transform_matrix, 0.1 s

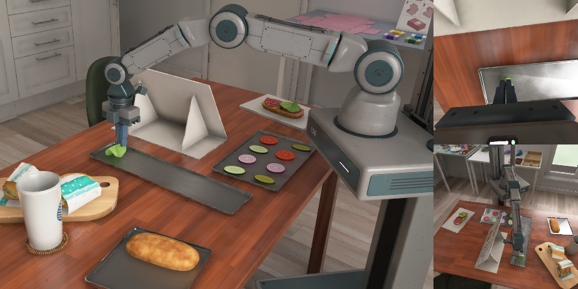R 688 -288 44, 1 1 -100, -71 70 0, 3. Base. Camera 700 1059 717, -20 -87 -45, -98 20 5
matrix: -0.703 -0.711 0.005 0.688 -0.711 0.703 0.009 -0.288 -0.010 0.002 -1.000 0.044; gripper: 0.003
base: 0.000 0.000 0.000

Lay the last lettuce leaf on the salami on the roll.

matrix: -0.703 -0.711 0.004 0.667 -0.711 0.703 0.009 -0.270 -0.009 0.003 -1.000 0.085; gripper: 0.004
